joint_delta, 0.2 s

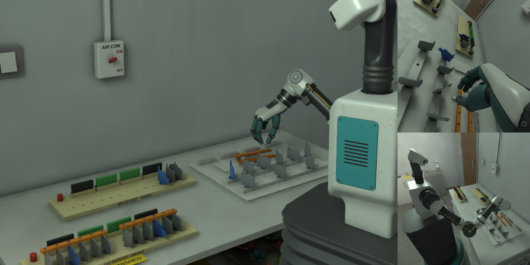R joints 36 41 92 73 -94 -45, 535 -363 112, 7 4 -100, 55 83 7, 13, tips 15 33 125, 24 60 125, 6 61 125, -10 40 66, -22 39 60. Torso joints 278. Base. Camera -466 1189 822, 60 -72 -35, -76 -65 2

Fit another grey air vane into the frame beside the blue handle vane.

R464588480573538486501t500500500i500500500m500500500r500500499l500500500 B500500500
